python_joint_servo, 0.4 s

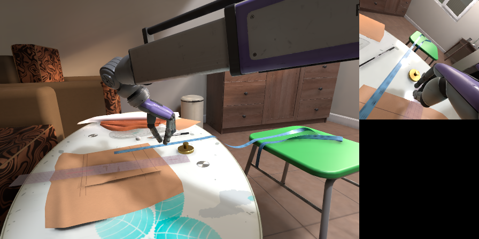R joints 50 81 200 -28 -106 129, 374 -525 508, 0 0 -100, -100 1 0, 1, tips 15 41 122, 21 60 122, 4 55 123, -12 52 120, -28 57 108. Torso joints 315. Camera 453 27 733, -23 -93 -29, -97 24 -2
arm.servo_j([0.864, 1.415, 0.200, -0.491, -1.842, 2.259])
arm.gripper.move(0.001)
arm.move_thumb(0.015, 0.041, 0.122)
arm.move_index(0.021, 0.060, 0.122)
arm.move_middle(0.004, 0.055, 0.123)
arm.move_ring(-0.012, 0.052, 0.120)
arm.move_little(-0.028, 0.057, 0.108)
torso.move(0.315)

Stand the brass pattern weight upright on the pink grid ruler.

arm.servo_j([0.894, 1.412, 0.187, -0.502, -1.826, 2.234])
arm.gripper.move(0.020)
arm.move_thumb(0.015, 0.028, 0.122)
arm.move_index(0.021, 0.066, 0.123)
arm.move_middle(0.004, 0.063, 0.123)
arm.move_ring(-0.012, 0.065, 0.120)
arm.move_little(-0.028, 0.066, 0.108)
